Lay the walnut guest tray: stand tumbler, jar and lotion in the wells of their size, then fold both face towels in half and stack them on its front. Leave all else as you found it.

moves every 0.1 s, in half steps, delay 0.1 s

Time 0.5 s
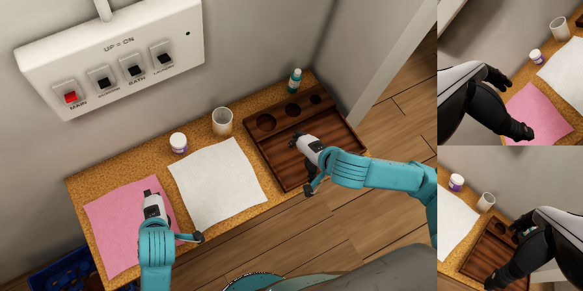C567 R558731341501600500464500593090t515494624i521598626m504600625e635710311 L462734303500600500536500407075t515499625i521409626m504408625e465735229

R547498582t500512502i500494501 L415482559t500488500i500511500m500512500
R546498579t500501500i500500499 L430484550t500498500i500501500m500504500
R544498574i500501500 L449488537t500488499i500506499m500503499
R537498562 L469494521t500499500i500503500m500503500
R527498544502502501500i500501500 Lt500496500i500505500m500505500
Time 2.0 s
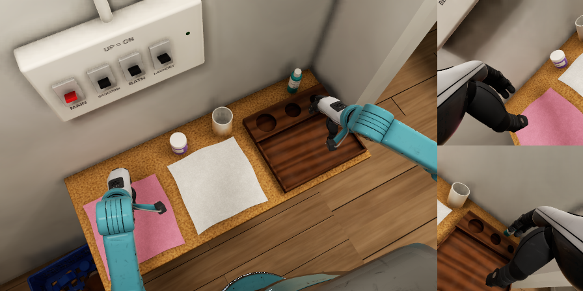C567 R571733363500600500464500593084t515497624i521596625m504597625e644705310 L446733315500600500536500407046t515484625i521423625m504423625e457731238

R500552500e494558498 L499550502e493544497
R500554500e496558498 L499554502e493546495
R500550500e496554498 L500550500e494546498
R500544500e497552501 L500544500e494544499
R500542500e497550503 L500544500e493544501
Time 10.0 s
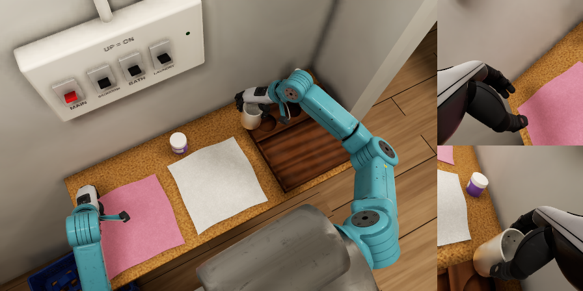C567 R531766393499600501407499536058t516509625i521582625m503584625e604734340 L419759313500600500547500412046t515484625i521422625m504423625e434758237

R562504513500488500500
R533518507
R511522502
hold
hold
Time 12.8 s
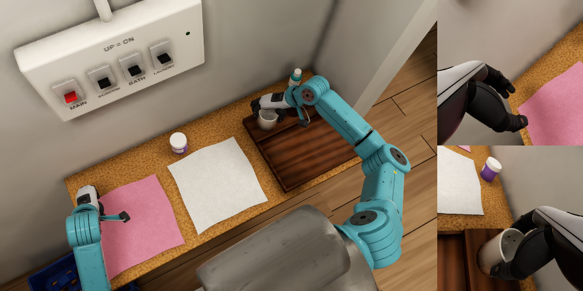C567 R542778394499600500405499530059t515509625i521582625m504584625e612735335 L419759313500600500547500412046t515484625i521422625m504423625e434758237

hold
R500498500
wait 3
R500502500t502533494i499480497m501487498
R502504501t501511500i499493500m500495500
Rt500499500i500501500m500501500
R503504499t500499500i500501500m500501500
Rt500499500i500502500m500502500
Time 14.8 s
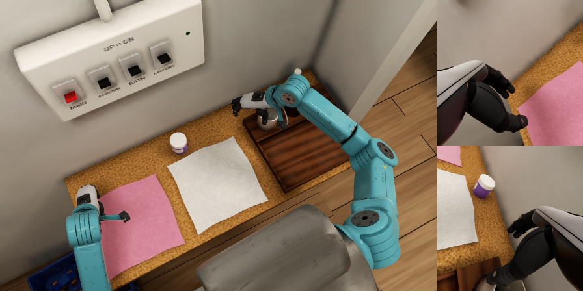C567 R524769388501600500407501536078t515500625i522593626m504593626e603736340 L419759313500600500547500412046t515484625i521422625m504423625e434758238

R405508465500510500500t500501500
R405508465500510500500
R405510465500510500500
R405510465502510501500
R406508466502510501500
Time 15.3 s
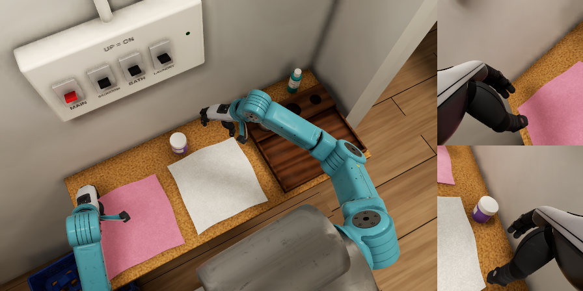C567 R499771379501600499411501545077t516501625i522593626m504593626e584741340 L419759313500600500547500412046t515484625i521422625m504423625e434758238

R410508468500510500500
R418508471500508500500
R435506476502506501500
R456504484502506501500
R477502491
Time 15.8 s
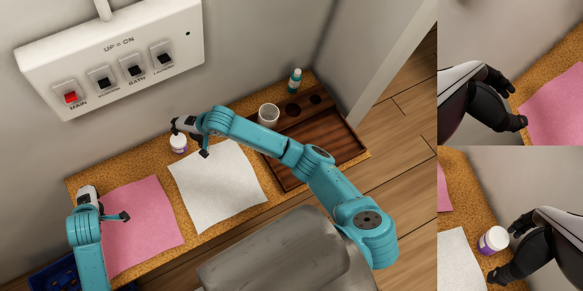C567 R476773371501600500415501552077t516501625i522593626m504593626e563742337 L418759313500600500547500412046t515484625i521422625m504423625e434758238

R492500498
hold
hold
R484512512t500501500i500498500m500498500
R468526523t500503500i500496500m500496500
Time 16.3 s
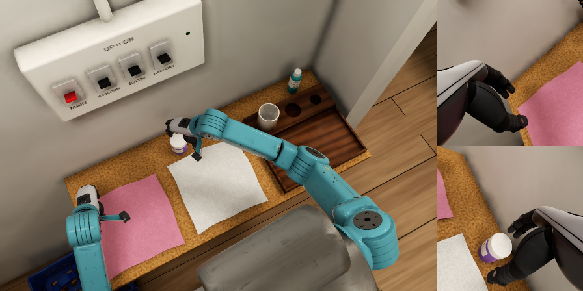C567 R473774371500600500415500553076t516501625i522593626m504592626e561742337 L419759313500600500547500412046t515484625i521422625m504423625e434758238

R469540521i500496500
R481548512t499501500i499500500m500500499
R493546505501500503500t500509500i499494500m500497499
R499538502t500501500i500499500m500499500
R500524500t500505500i500496500m500497500
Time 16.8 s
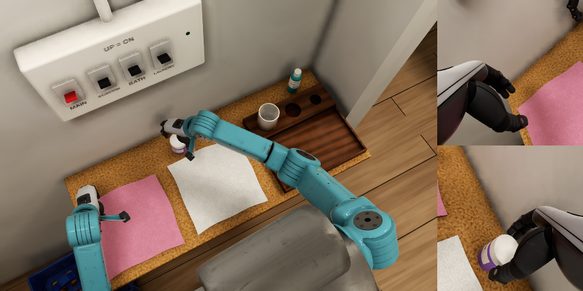C567 R468784374500600500415500553066t515507625i521587626m504588625e556742335 L419759313500600500547500412046t515484625i521422625m504423625e434758238

Rt500498500i500502500m500500501
hold
Rm500501500
hold
Rt500503500i500496500m500495500
hold
Ri500496500m500495500
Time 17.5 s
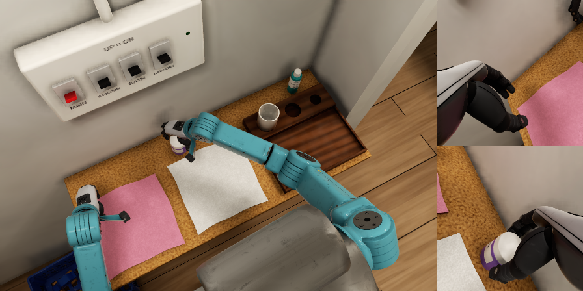C567 R468786374500600500415500553062t515508625i521585626m504584626e556743334 L419759313500600500547500412046t515484625i521422625m504423625e434758238

Rt500503500i500496500m500495500
Ri500496500m500495500
Rt500503500i500495500m500495500
Rt500503500i500495500m500495500
Rt500503500i500495500m500499500
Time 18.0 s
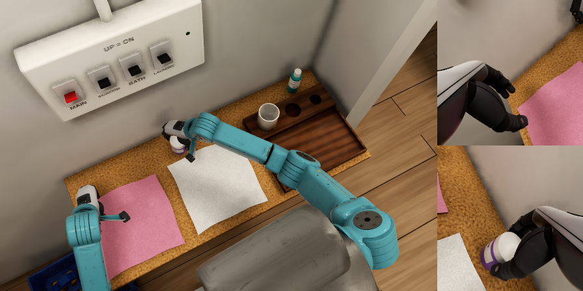C567 R468786374500600500415500553052t516512625i521579626m504578626e556743334 L419759313500600500547500412046t515484625i521422625m504423625e434758238

Rt500504500i500495500
Rt500499500i500499500m500499500
Rt500514498i500490498m500494498
Rt502530493i500480495m500488497
Rt503542487i499474492m500486495
Rt503540488m500486496
Rt503541487i499471492m501483496
hold
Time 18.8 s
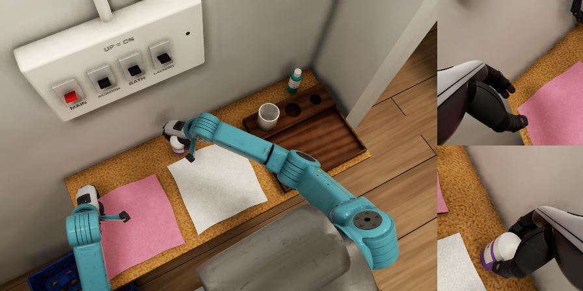C567 R468786374500600500415500553045t515515624i520575625m503575625e556743334 L419759313500600500547500412046t515484625i521422625m504423625e434758238

R504486500
R512466500
R537454501501502498500
R573460498
R599470497498504499500
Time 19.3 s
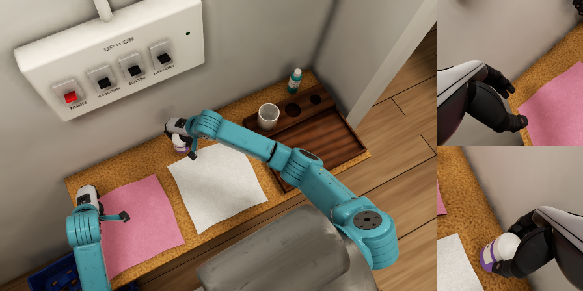C567 R471780374500600500416500554045t515515625i521575626m504575626e559742336 L418759313500600500547500412046t515484625i521422625m504423625e434758238

R608472498
R608472498498504499500e601502505
R608474498500504500500e602496504
R608474498500506500500t504542486i499472491e600492498
R609474496
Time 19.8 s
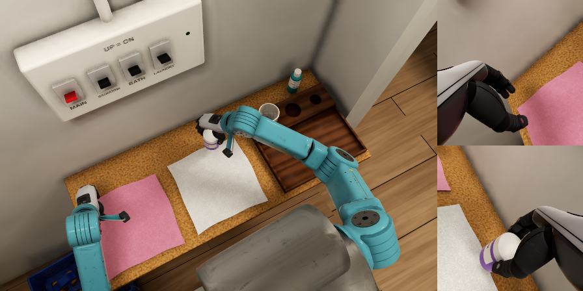C567 R498773374499600500418499557045t515515625i521575626m504575626e585744337 L419759313500600500547500412046t515484625i521422625m504423625e434758237

R608472498498504499500
R608472498498504499500
R608474498498504499500
R608474498498504499500
R606474501498504499500
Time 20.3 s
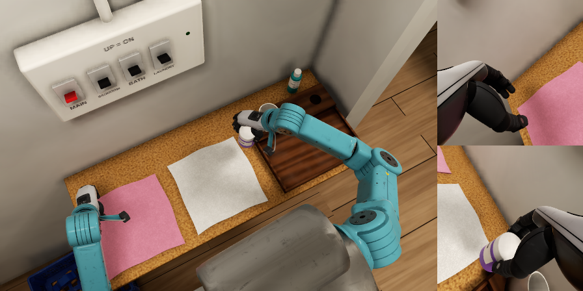C567 R526766373499600500420499560045t515515625i522575626m505575626e611739334 L419759313500600500547500412046t515484625i521422625m504423625e434758238

R601476505498504499500
R592484517500504500500
R580492533501504498500
R568502551499506497500
R554512566498506499500
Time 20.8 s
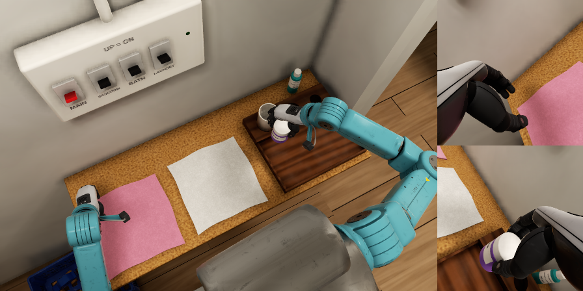C567 R553761378500600500422500563045t515515625i522575626m505575626e634722326 L419759313500600500547500412046t515484625i521422625m504423625e434758238

R543522581500504500500
R536528593500504500500t505542486
R532530597501506498500
R526530594
R520532574
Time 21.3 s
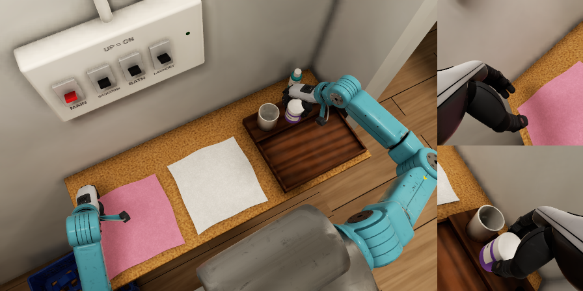C567 R563767398500600499425501566045t516515625i522575626m505575626e628726329 L419759313500600500547500412046t515484625i521422625m504423625e434758238

R509536540503502499500
R504530514
hold
R500502500500500500500
hold
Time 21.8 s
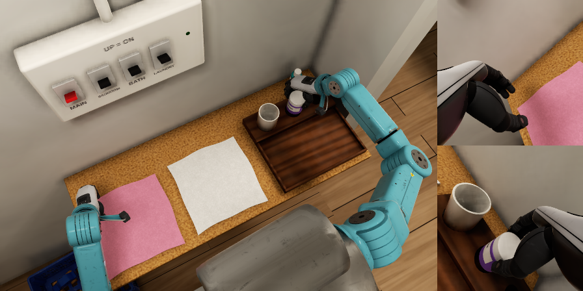C567 R566774408500600500426500567045t517515625i522575626m505575626e622730332 L419759313500600500547500412046t515484625i521422625m504423625e434758238

hold
R498500499
R498504499
R498508499
R500510500
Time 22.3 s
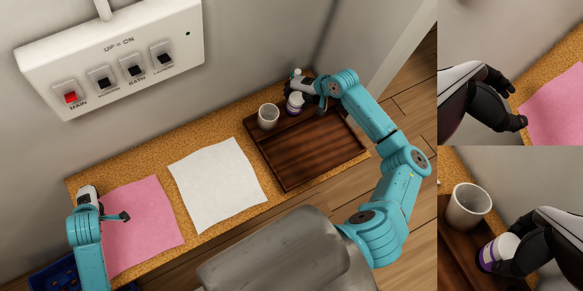C567 R566775408500600500426500567045t517515625i522575626m505575626e622730332 L419759313500600500547500412046t515484625i521422625m504423625e434758238

R500512500
R498512499
R498512499
R500510500
R502510501
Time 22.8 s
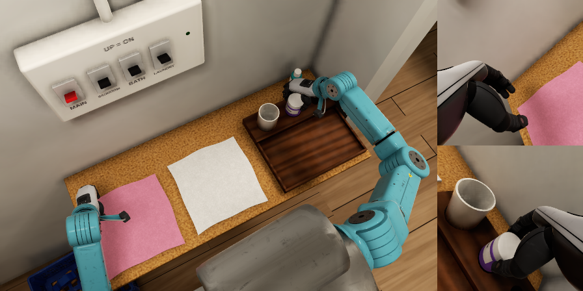C567 R565778408500600500426500567045t517515625i522575626m505575626e621731332 L419759313500600500547500412046t515484625i521422625m504423625e434758238

R500512500
R498512499
R500510500
R500510500
R500510500
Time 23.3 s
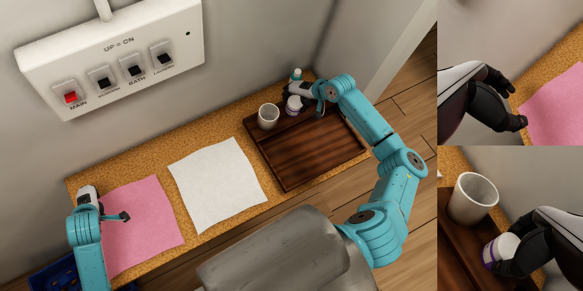C567 R565781408500600500426500567045t517515625i522575626m505575626e621732332 L419759313500600500547500412046t515484625i521422625m504423625e434758238

R500512500
R500512500
R500508500
hold
hold
R500504500t502530493i498480495m500489497
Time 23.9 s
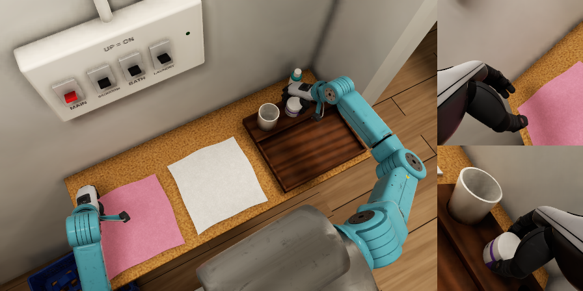C567 R565783408500600500426500567045t517515625i522575626m505575626e620733331 L419759313500600500547500412046t515484625i521422625m504423625e434758238

R500504500500502500500t500509499i499494499m500497499
Rt500499500i500501500m500501500
R502504501500500500500t500499500i501501500m500502500
Rt500499500i501502500m500502500
R500496500t500499500i500502500m500502500
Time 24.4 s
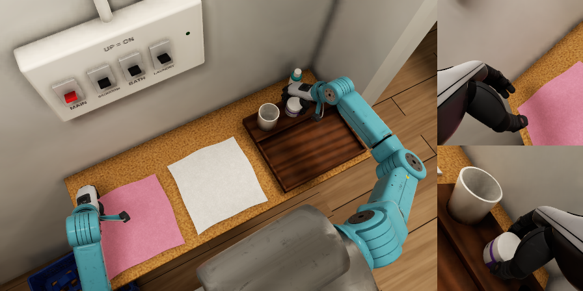C567 R565784408500600500426500567050t517512625i522577626m504576626e620733331 L419759313500600500547500412046t515484625i521422625m504423625e434758238

R500470500t500496500i500506500m500505500
R500444500500502500500t499492500i499510500m500510500
R500438504499512502500t499495500i499508500m500508500
R499448509498524503500t499499500i499504500
R499462513498532503500
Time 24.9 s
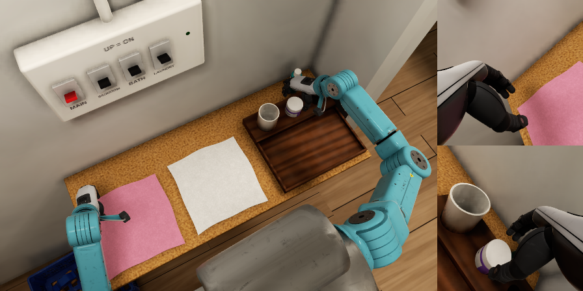C567 R565773408499600500430500572066t516505625i521586626m504586626e622730332 L419759313500600500547500412046t515484625i521422625m504423625e434758238

R496470514498536503500
R496474514498538503500
R497476512498538503500
R497476512500538504500
R498474515500538504500
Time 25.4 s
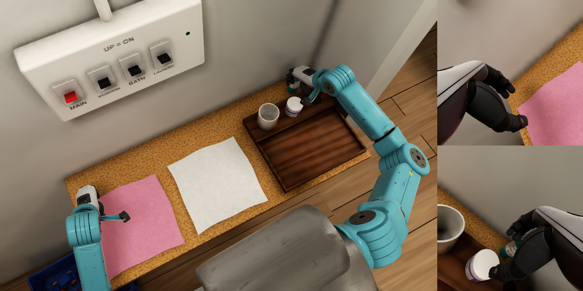C567 R565766412496600499457499591065t516507625i521587626m504586626e621729333 L419759313500600500547500412046t515484625i521422625m504423625e434758238

R498474515498538503500
R496476514498536503500t499501500
R498480515500536504500
R500486516499538506500
R501492519499538506500
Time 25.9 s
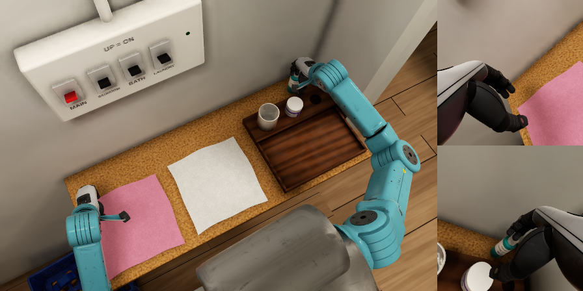C567 R564759416490600500494499600064t515507625i521587626m504586626e615731337 L419759313500600500547500412046t515484625i521422625m504423625e434758238

R501496522500538504500
R503500523501536505500
R504502525503536506500
R504506525503538506500
R503508527501538505500
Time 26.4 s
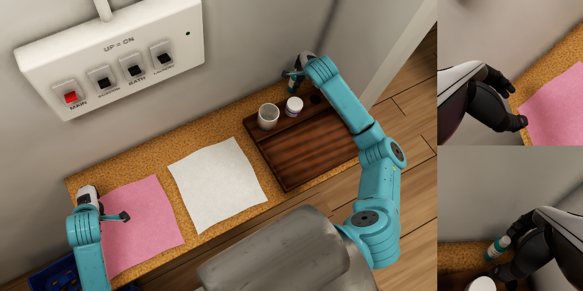C567 R565759423485599505528499596064t515507625i521587626m504586626e607733340 L419759313500600500547500412046t515484625i521422625m504423625e434758238

R504508525500536507500
R505506524503534506500
R503504518502526504500
R502502513501518503500
R500500507
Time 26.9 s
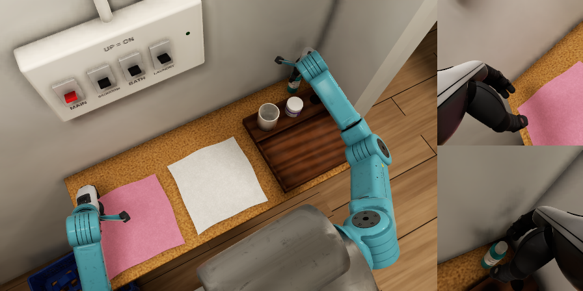C567 R565760428483598510551500586064t515507625i521587626m504586626e601734342 L419759313500600500547500412046t515484625i521422625m504423625e434758238

R501502503502504501500
hold
hold
hold
R509514517t500503500i500497500m500495500
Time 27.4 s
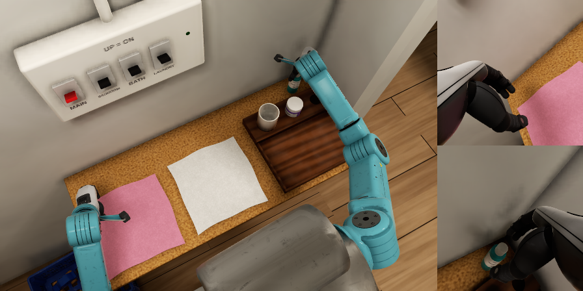C567 R565761429482598511554500584064t515507625i521587626m504586626e599734342 L419759313500600500547500412046t515484625i521422625m504423625e434758238

R517530531498498499500
R513544529t500503500i500496500m500495500
R506550517t500503500i500496500m500497500
R503558506t500503500i500496500
R503558502t500499500i500501500
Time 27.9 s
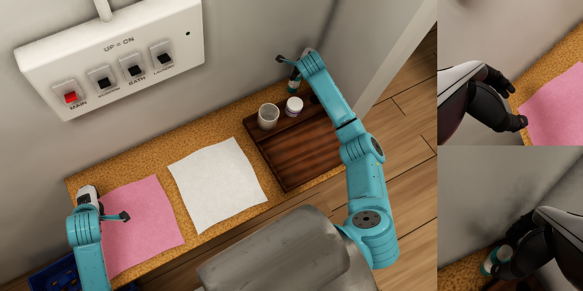C567 R568770434482598510553501585055t515511625i521582626m504581626e597734343 L419759313500600500547500412046t515484625i521422625m504423625e434758238

R500550500t500507499i500495499m500497499
R500540500t500501500i500499500m500500499
R500522500t500505499i500496499m500498499e502502497
Rt500499500i500501500m500501500e504496500
hold
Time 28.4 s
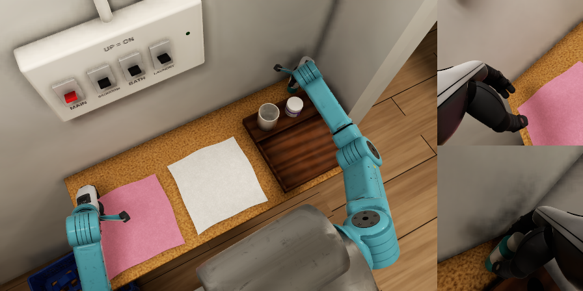C567 R568780434483598511553500585047t515516624i521578625m504579625e596736342 L419759313500600500547500412046t515484625i521422625m504423625e434758238

R500500500
hold
Rt500505500i500495500m500496500
hold
Rt500505500i500495500m500496500
Rt500504500i500495500m500496500
Rt500504500i500495500m500496500
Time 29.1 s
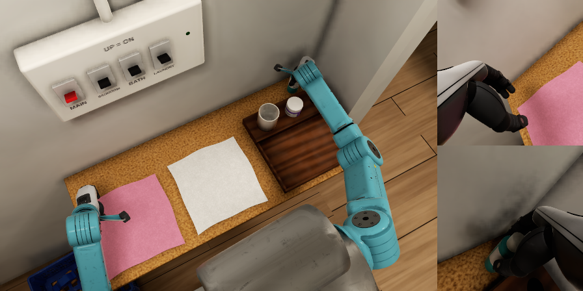C567 R568780434483598511553500585041t515519624i521575625m504575625e596736342 L419759313500600500547500412046t515484625i521422625m504423625e434758238

Rt500504500i500495500m500496500
Rt500504500i500495500m500496500
Rt500499500i501500500m500496500
Ri500501500m500499500
Rt501516497i499490498m500497499
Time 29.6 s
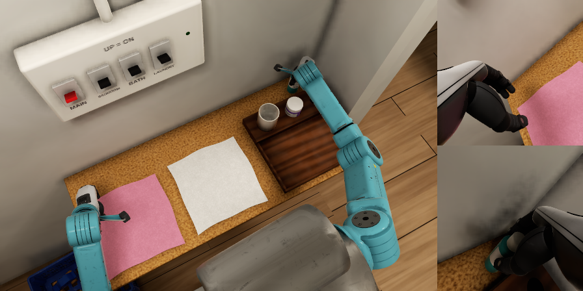C567 R568780434482598511553500585034t515521625i521569626m504570625e596736342 L419759313500600500547500412046t515484625i521422625m504423625e434758238

Rt503532490i499481494m500493497
Ri499481494m500492497
Rt502529490i499480494m500490497
hold
R500486500
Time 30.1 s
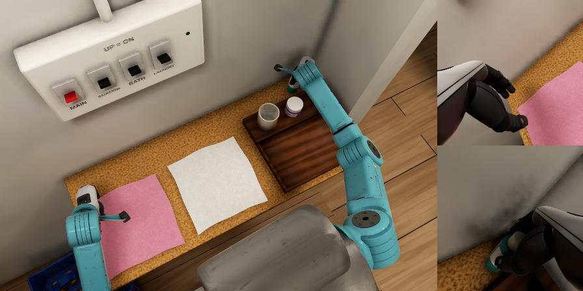C567 R568780434483598511553500585030t515524624i521568625m504570625e596736342 L419759313500600500547500412046t515484625i521422625m504423625e434758238

R500462500
R508444493502498501500
R523438481502492501500t503530490i499479493m501489496
R543450465500484500500t504533488i499476492m501487496
R560466452500476500500t504537485i499474490m501486495
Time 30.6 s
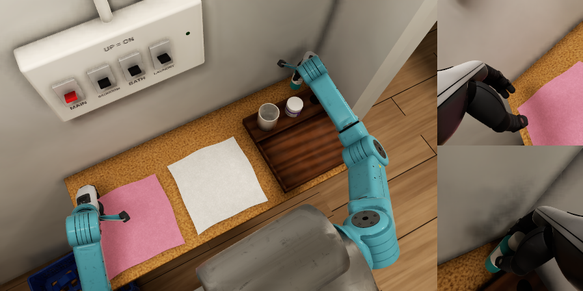C567 R571769431482598511550500587030t515525624i521568626m504570625e605734340 L418759313500600500547500412046t515484625i521422625m504423625e434758238

R570482443500472500500t505539483i499473489
R569488445498472499500
R549498459498478499500
R524514479
R507522492499496502500
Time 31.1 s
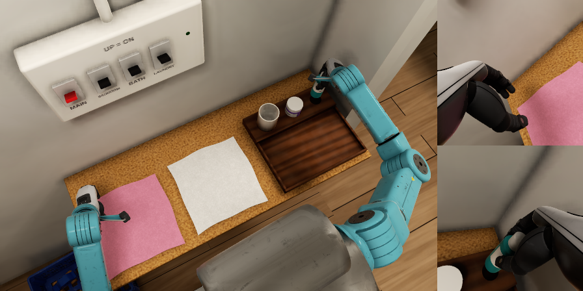C567 R586766419481598507530499595029t515525624i520568625m504570625e624731329 L419759313500600500547500412046t515484625i521422625m504423625e434758238

hold
hold
hold
R500502500
R500508500
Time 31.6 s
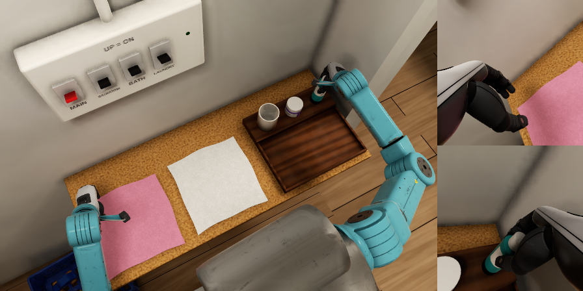C567 R586769419480598506530500595029t515525624i520568625m504570625e625732328 L419759313500600500547500412046t515484625i521422625m504423625e434758238

R498512499
R498512499
R500510500
R501510498
R501512498
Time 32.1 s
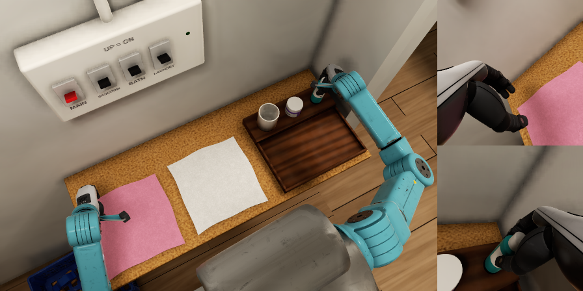C567 R586772418480598506530500595029t515525624i520568625m504570625e624733328 L419759313500600500547500412046t515484625i521422625m504423625e434758238

R500512500
R500512500e500498500
R500510500e502498501
R500510500
R500512500
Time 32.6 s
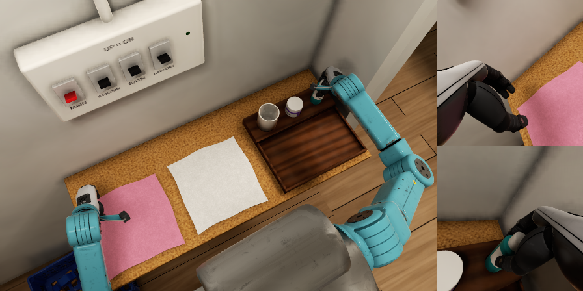C567 R586775418480598506530500595029t515525624i520568625m504570625e624733328 L419759313500600500547500412046t515484625i521422625m504423625e434758237

R500512500
R500510500
R498510499
R500508500t504538483m500485494
R500504500
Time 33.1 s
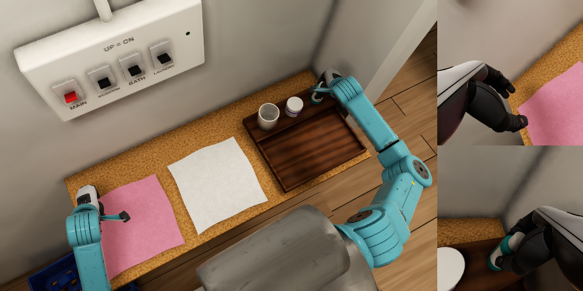C567 R586777418480598506530500595029t515525624i520568625m504570625e624734327 L419759313500600500547500412046t515484625i521422625m504423625e434758238

hold
hold
Rt502526492i501482494m501491497 L499504497
Rt500506499i500496499m500498499 L499506497
Rt500499500i499501500m500501500 L499508495
Rt500499500i499502500m500501500 L499510495
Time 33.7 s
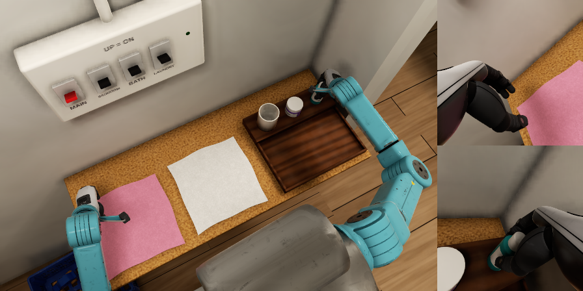C567 R586778418480598507530500595030t515523624i521568625m503570625e624735327 L418759313500600500547500412046t515484625i521422625m504423625e434758237

Rt500499500i499502500m500502500 L497512494
R500498500t500499500i500502500m500503500 L497512494
R500472500501500498500t500494499i500506500m500507500 L497514494
R498440499504500498500t500492500i501508500m500508501 L497514494502502501500
R489420496505498499500t500495500i501505500m501504500 L496516491
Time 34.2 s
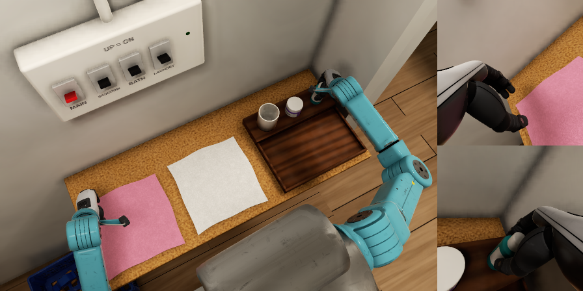C567 R586774418481598507530499595042t515518624i520574626m503576625e625733328 L418763311500600500547500412046t515484625i521422625m504423625e435760233

R475420488503496499500i501502500 L494518490
R447442472501492498500t500501500 L494518490
R421470456500488496500 L494518490
R405488449500486496500 L496518491
R401492447499486497500 L496520491
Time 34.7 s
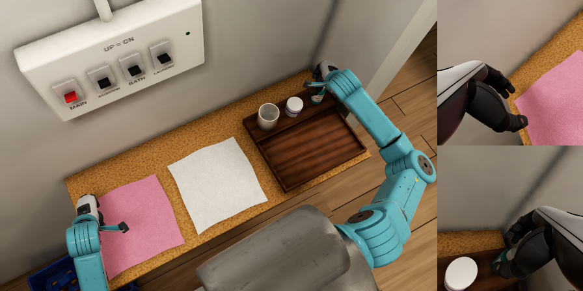C567 R576760413482598508525496597047t515515624i521578626m504578625e624731330 L417767309500600501546501411046t515484625i521422625m504423625e436761228

R402496445498484496500e463516516 L494520490502502501500
R405498445498484496500 L494520490
R407504441499486497500 L494518490
R407510437499486497500 L494520490
R411516434499484497500 L495520488
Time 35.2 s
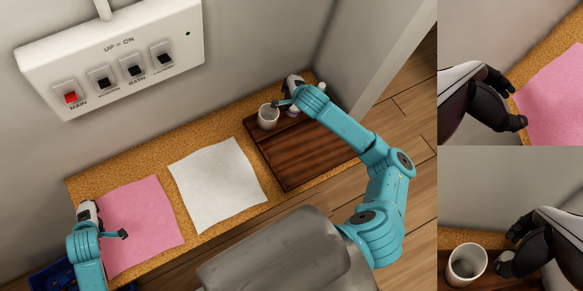C567 R548759397485599506510496599047t515516624i521578626m504578625e611738333 L415772306499600502545502411046t515484625i521422625m504423625e438761222

R414520434499484497500 L497518489502500501500
R415522432500484496500 L496518491
R414524429500486496500 L494518490
R414524429500486496500e442524501 L494520490
R416524430500486496500 L494520490500502500500
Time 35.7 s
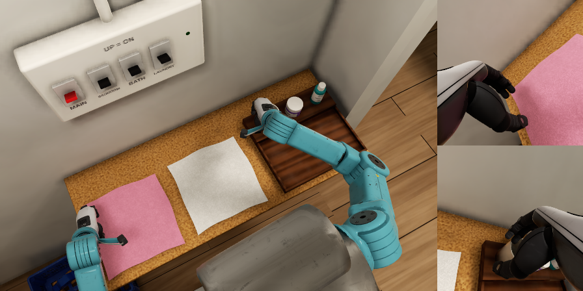C567 R528764381488599504498495600047t515516624i521578626m504578625e600745333 L414777303499600502545502411046t515484625i521422625m504423625e440762218

R417524431500484496500 L496520491
R416524430499484497500 L497518489
R416524430499486497500 L496518491502500501500
R414524429500486496500 L496518491
R414526429500486496500e427512486 L497516494
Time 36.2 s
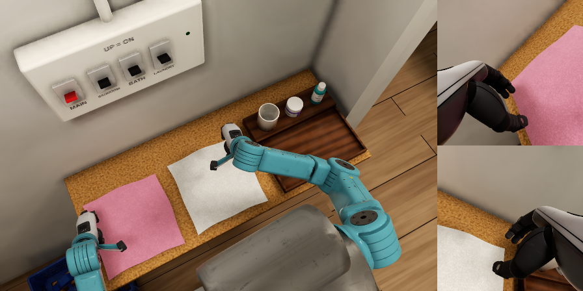C567 R506770362491600503485495599047t515516624i521578626m504578625e582751331 L413782301499600502544503410046t515484625i521422625m504423625e441762213

R416524430500484496500 L498516496
R416524430499484497500 L498514499
R416524430499484497500 L499514497
R416524430500486496500 L499514497
R416524430502486497500e428496469 L500512500
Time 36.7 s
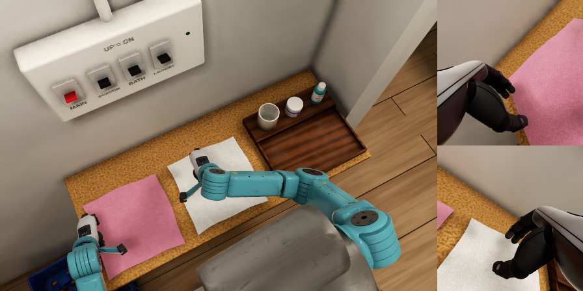C567 R481777342495600503470496595047t515516624i521578626m504578625e559754324 L412786299498600503545503411046t515484625i521422625m504423625e443763211

R414524429501484498500e429488470 L500510500
R416524430499484497500e429476482 L500510500
R421524433499486497500e429462495 L500508500
R432528442499488497500e436456502 L500508500
R459536467e460468505 L500506500
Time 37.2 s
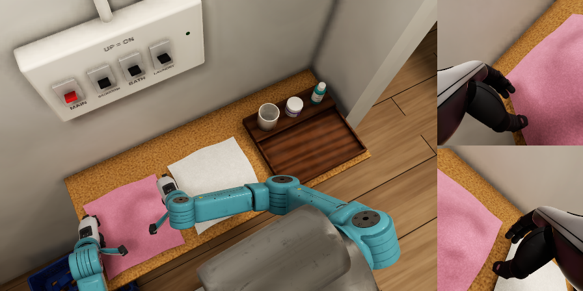C567 R462783325498600503459496591047t515516624i521578626m504578625e543749320 L412789299498600503544503410046t515484625i521422625m504423625e444763211

R485538486e486484508
R498526499e499494506
L500500500
hold
hold
